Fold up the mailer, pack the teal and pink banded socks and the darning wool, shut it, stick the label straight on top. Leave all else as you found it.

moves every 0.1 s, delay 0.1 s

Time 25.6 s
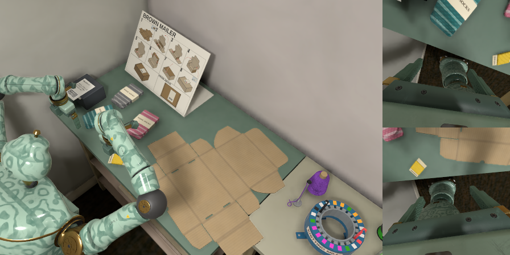C552 R431760416500600499578500438110e466731359 L364782482501600500578500438110e294744491

hold
B500497499
B502491497
R501500499 L501499499 B503482494
R502500499 B505473491
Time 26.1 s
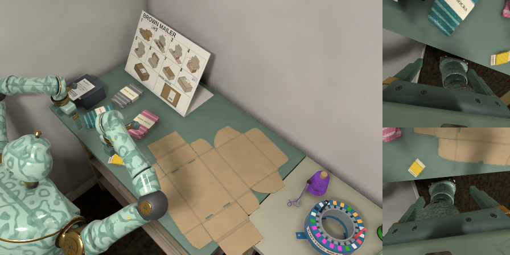C552 R436760413500600499577499437110e470731356 L371782479501600500578499437110e299744490

B506464488
B507456486
B508449484
B509444482
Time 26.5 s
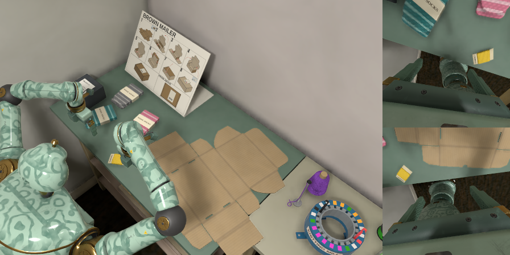C552 R457760398500600499575499433110e486731341 L394782467501600500575500433110e321744482

B510440480
B510436479
B510434479
B511433479
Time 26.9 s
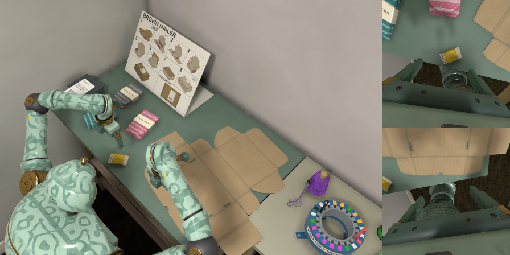C552 R484760375500600499570500429110e509731317 L426782448500600500570500429110e353744468

B511433478
B510435479
B510438480
R498499499 B509442481
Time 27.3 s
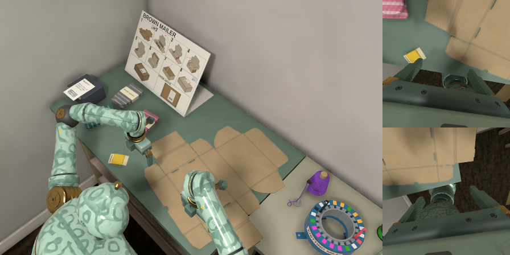C552 R510760351500600499565500424110e531731291 L457782428500600500566500424110e386744452

B508448483
B508454485
B507461487
B505469490
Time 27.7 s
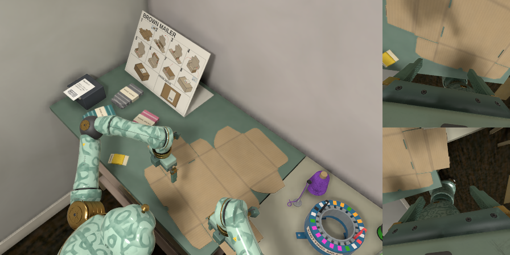C552 R525760335500600499562500422110e546731272 L475782414500600500562500422110e409744440

B504478493
B502487496
L498500501
hold
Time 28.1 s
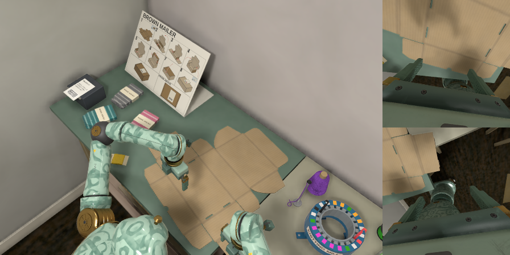C552 R531760329500600499561500421110e551731265 L482782409500600500561500421110e415744435

hold
hold
hold
hold
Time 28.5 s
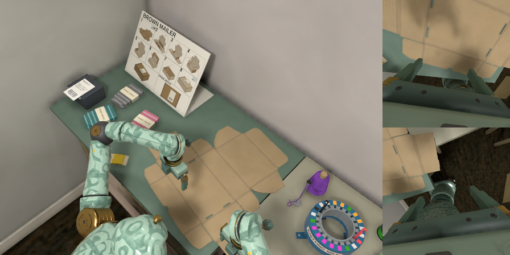C552 R530760329500600499561500421110e551731265 L481782409501600500561500421110e415744435

hold
hold
R499496499e498495499 L499495499e498494498
R498490499e496489497 L499490499e496486495
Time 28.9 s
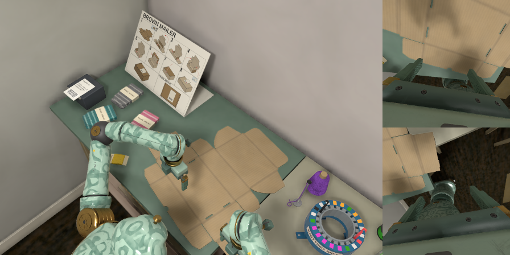C552 R530759330500600499561500421110e550730265 L481781409500600500561500421110e415743435

R498484498e494484496 L498485498e495481494
R498481498e492480496 L498480498e495477493
R499477499500500499500e491477496 L499477499501500499500e495474492
R499473499e489474496 L499473500e496472491
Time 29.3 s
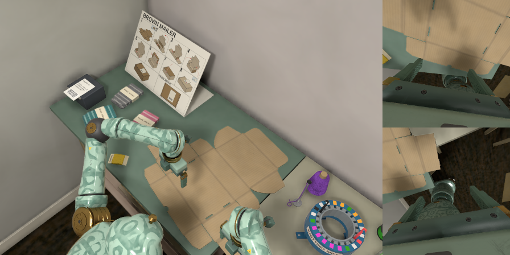C552 R529751329500600499561499421110e547721264 L481773409501600501561500421110e413733432

R499476499e491476496 L499476500e497475492
R499480500e493479497 L500480499e498478494
R500481500e493479497 L500481500e498478494
R500480500e493478496 L499479500e498477494
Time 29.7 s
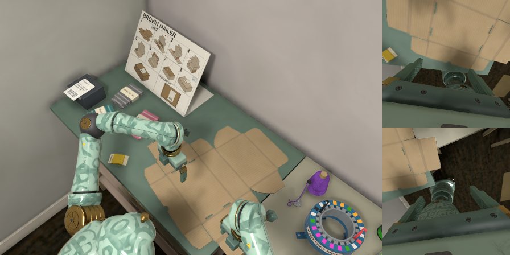C552 R529741329500600499561499421110e543710263 L481763409501600501561500421110e411722429

R499479499501500500500e493478497 L499478499e498477494
R500478499e493478497 L500478499e498477494
R500480500e493478498 L500480500e498478494
R500480500e493478499 L500480500e498478494
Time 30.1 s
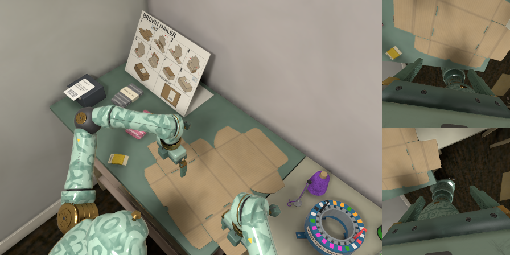C552 R529731329500600500561500421110e540700261 L481753409501600501561500421110e410712426

R500480500e494479499 L499481500e499479495
R500480500e494478499 L499480500e499479495
R500479500e494478499 L500479500e499478495
R500479499e494478499 L500479500e499477495
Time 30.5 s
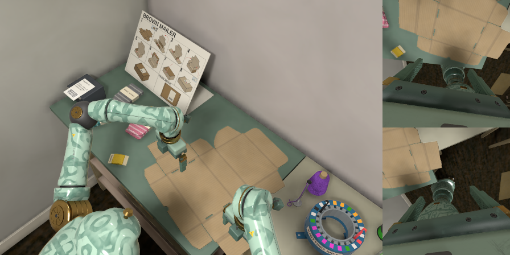C552 R529721329500600500561500421110e537691261 L481744409501600501561500421110e410702424

R500479499e494477499 L500479500e499477494
R500480500500500500500e494478500 L500480499e499478495
R500481500e494479500 L500481499e500479495
R500481500e495480500 L500481501e500480496
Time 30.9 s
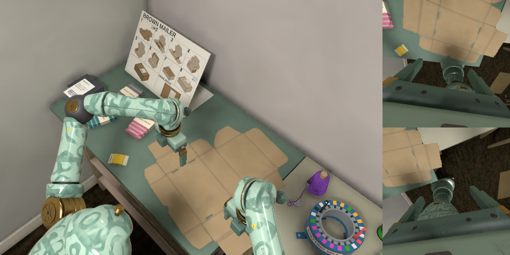C552 R530714329500600500561500421110e534681261 L481736409501600501561500421110e409692421

R500480500e495479500 L500480501500500500500e500479496
R500480500500500500500e495478500 L500480500e500478496
R500483500e496480500 L500483499e500480497
R501488500e498484500 L500488500499500500500e500484498
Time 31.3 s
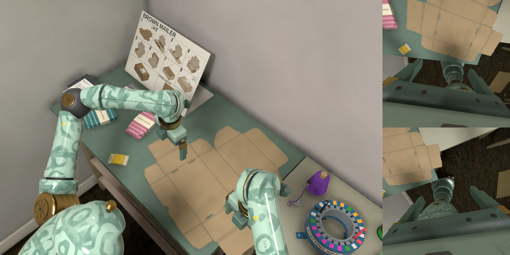C552 R530705329500600499561500421110e532672260 L481727409501600501561500421110e409683419

R501494501e499490500 L500494500e500490499
R500498501500500500500
L500499500
hold
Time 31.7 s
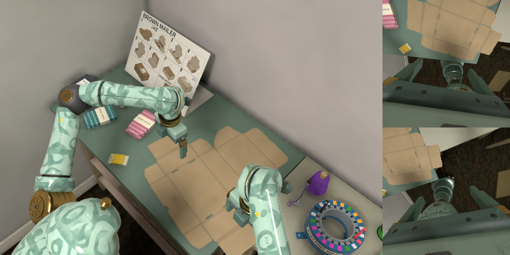C552 R530704330500600499561500421110e532669260 L481727409501600500561499421110e409681419

hold
hold
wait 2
R498501501500501501500
R496502503501502503500
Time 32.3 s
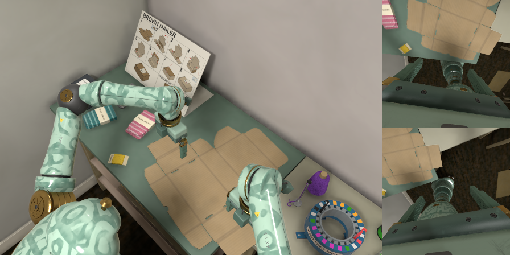C552 R530704330500600499561500421110e532670261 L481726409501600500561499421110e409681419

R494503505502503504500e502502501
R493505507503504505500e501501501
R490506509503505506500e502503502
R488507510503507507500e504506503
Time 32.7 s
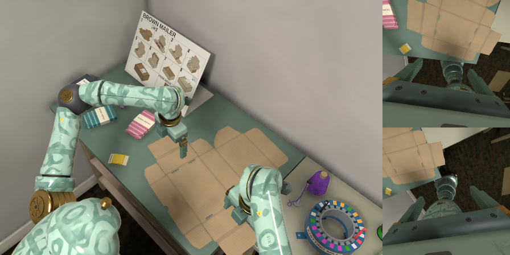C552 R527706333493600503556506418110e533671261 L481726409501600500561499421110e409681419

R486507512504508509500e505507502
R483507514504509511500e505507502
R480507515504511513500e505507503
R478506517504513515500e506509503
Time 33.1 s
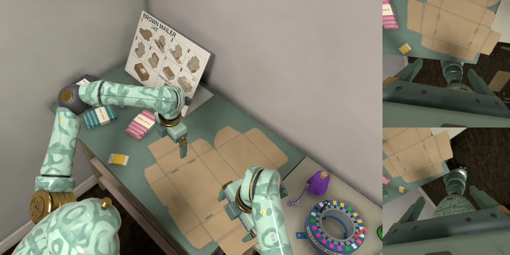C552 R521710338479597510543518412110e535674263 L481726409501600500561499421110e409681419

R476504518503515518500e506510503
R473502520502517521500e507511503
R471499521501518523500e507512503
R471496522500520526500e507512503
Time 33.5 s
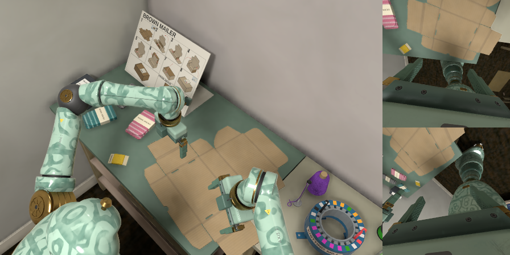C552 R508711348454586523509530405110e538678265 L481726409501600500561499421110e409681419

R471492523497523529500e508514503
R473488524494524532500e508515503
R475484525492525535500e508516503
R479481526488526538500e508517503
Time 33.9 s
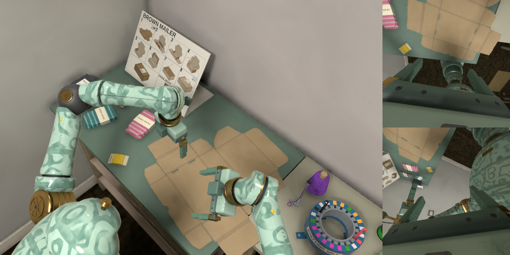C552 R498708358432564536469519407110e541684267 L481726409501600500561499421110e409681419

R485478527485527541500e508518503
R492477528482527544500e508519502
R500477529478526548500e507518501
R509480530475525550500e507520502
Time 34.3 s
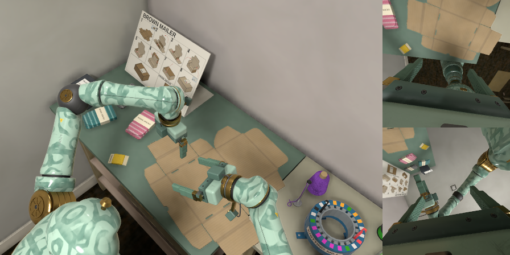C552 R492698370421528555438466429110e544691269 L481726409501600500561499421110e409681419

R517485531472525552500
R525492530470524555500
R531501529469523557500
R536511528468522559500
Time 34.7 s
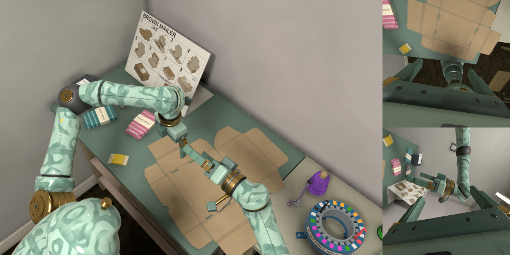C552 R501693384437497578476406477110e546699270 L481726409501600500561499421110e409681419

R540522526467523560500
R542533523466524559500
R540538517467525553500
R534537511470526542500
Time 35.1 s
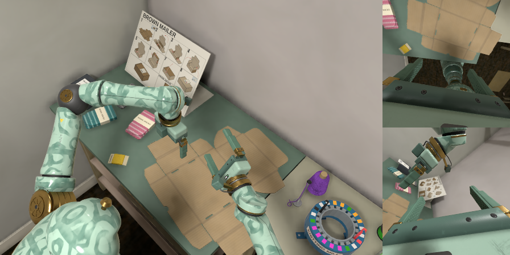C552 R519704395472500596561423518110e548707271 L481726409501600500561499421110e409681419

R527530504473525528500
R521519497475522514500e494479507 Le500500500
R516509492476519502500e492473508
R512502489477516496500e489470511
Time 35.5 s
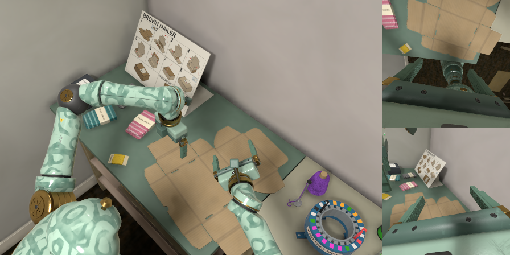C552 R531716395505537593590457512110e546700274 L481726409501600500561499421110e409680419

R511499486477515495500e488473513
R509501485478516498500e488479515
R507507486480518504500e489487518
R505517487482522512500e491498522
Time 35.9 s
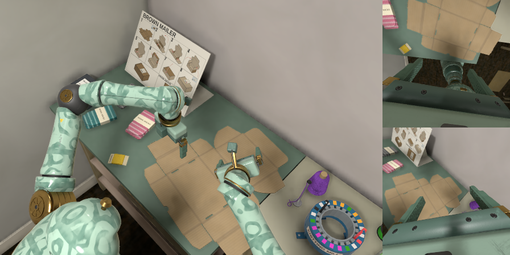C552 R534717390523562575591459506110e541692280 L481726409501600500561499421110e409681419

R503526490484526519500e494512525
R501533492487528522500e496521526
R498536493489529521500e496524524
R496535493491528519500e495524520
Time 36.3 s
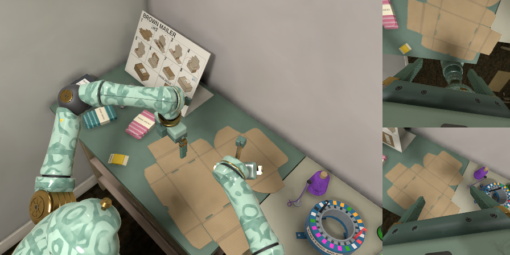C552 R535730385526583549596485475110e539699291 L481726409501600500561499421110e409681419

R495534493491526517500e496525517
R495532493492525516500e495524518
R494530493492523514500e495525515
R493528492492521512500e495524513
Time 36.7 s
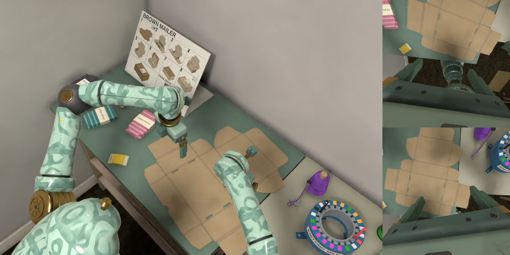C552 R533746382516595526577504437110e537710298 L481726409501600500561499421110e409681419

R492526492492520510500e494521512
R493523493492518509500e494518509
R493521494493516508500e494518509
R493519494494514506500e495517507
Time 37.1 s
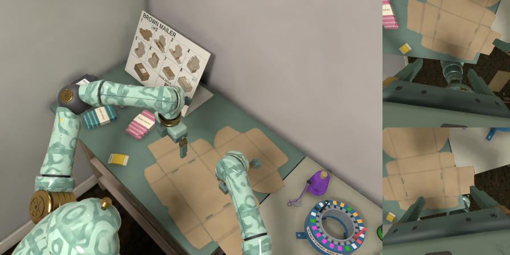C552 R530757379507599512556505417110e535719303 L481726409501600500561499421110e409681419

R494516494494512505500e495515505
R495513494495510504500e496512504
R495511496496508503500e496510504
R496509497496507502500e496507503
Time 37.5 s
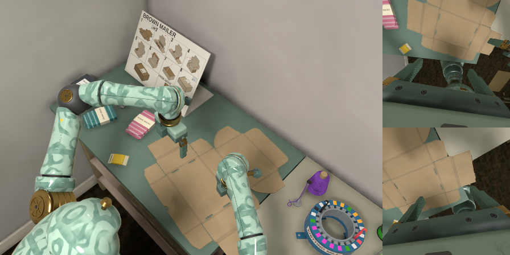C552 R527763377502600503542502409110e533725305 L481726409501600500561499421110e409681419

R497507497497505502500e497506503
R498504498498503501500e498505501
hold
hold
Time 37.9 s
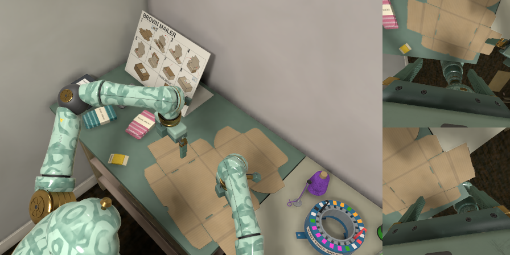C552 R527765376500600500537500407110e532726306 L481726409501600500561499421110e409681419

hold
hold
hold
R499499499
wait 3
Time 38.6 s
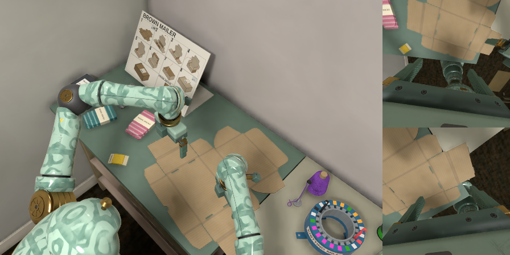C552 R526765376500600500537500407110e532726306 L481726409501600500561499421110e409681419

B502500500
B506500500
B510501500
B514501500
B518501500
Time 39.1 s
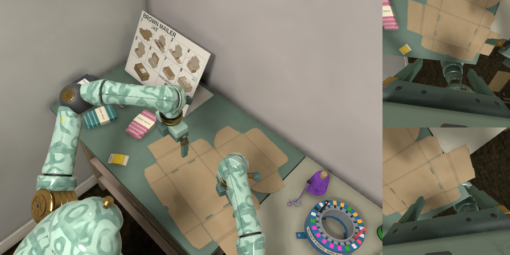C552 R529765378500600500537500407110e535726309 L484726411501600500561499421110e412681422

B521501501
B522501501
B522501500
B522501500
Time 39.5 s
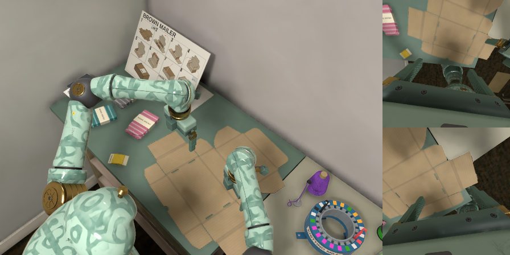C552 R536765385500600500537500407110e542726315 L491726418501600500561499421110e419681428

B522501500
B520501501
B517501501
B513501500
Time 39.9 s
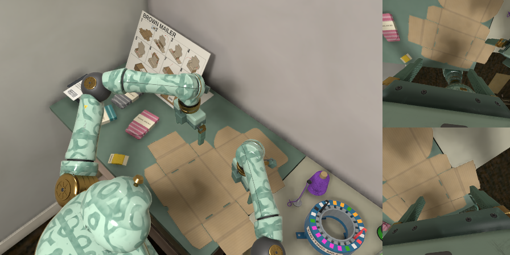C552 R543765391500600500537500407110e549726321 L498726424501600500562499421110e426681434

B509501500
hold
hold
hold
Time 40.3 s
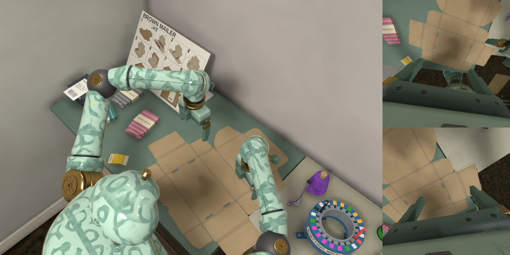C552 R545765393500600500537500407110e551726323 L500726426501600500562499421110e427681435

hold
hold
R500501500500500500482 L500503502500502500482
R502509501 L502521512500510500500
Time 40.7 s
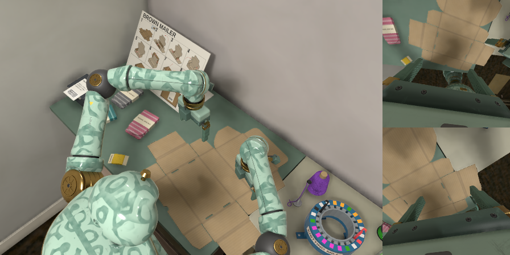C552 R545765393500600500537500407110e551726323 L500726426501600500561499421110e427681436

R504518502500500500467 L503541523500519500474
R505522503 L504551529500524500500
R505522503500500500482 L505552530500525500482
R505521502 L505551528500524500500
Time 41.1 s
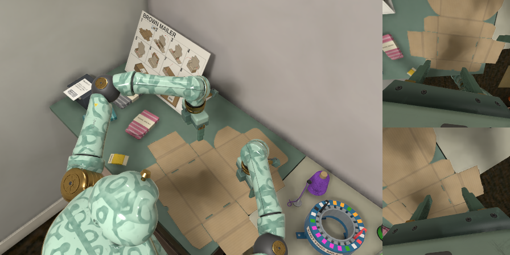C552 R547773394500600500537500407060e549732323 L502744436501600499536499407060e429697442

R505521501500500500482 L504550528501524500482
R505522501 L504551529501524499500
R505522502500501500482 L504551529500524499481
R505522502 L504551529500525500500
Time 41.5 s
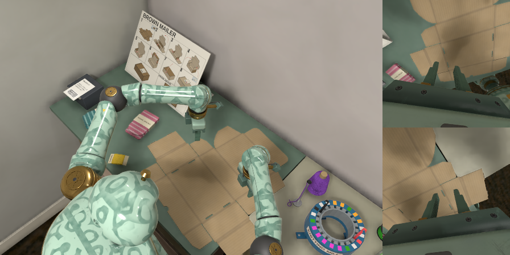C552 R549784395500600499537500407019e547738323 L504770450500600499495499400018e432713445

R505521502501500500481 L505551529501525500482
R505521502 L506551529501524499500
R505520502 L505547527501522499500
R503512501 L502528516501514499500
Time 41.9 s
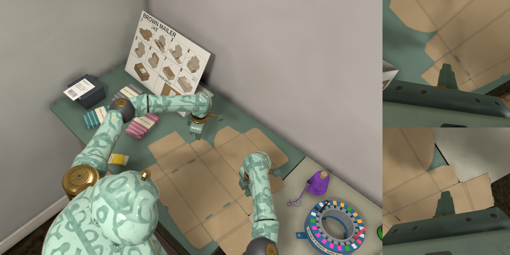C552 R552794396499600500537500407000e545742324 L507792463499600499460499409000e438727443

L501508505501505499500
L500499500
R499499499
hold
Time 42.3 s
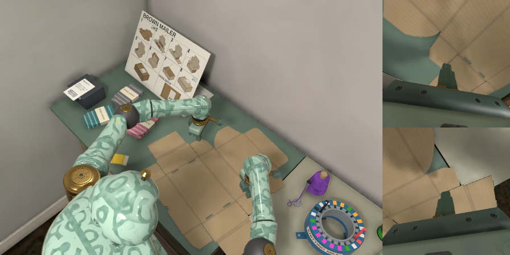C552 R552795396500600500537500407000e545743324 L507795464500600500455500410000e438729443

hold
hold
L500498499
hold
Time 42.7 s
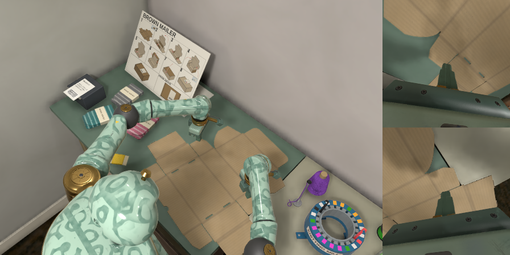C552 R552795396500600500537500407000e545743324 L507795464500600500456500410000e438729443

L500499500
hold
hold
R500518500 L500518500
R500535501 L501535501
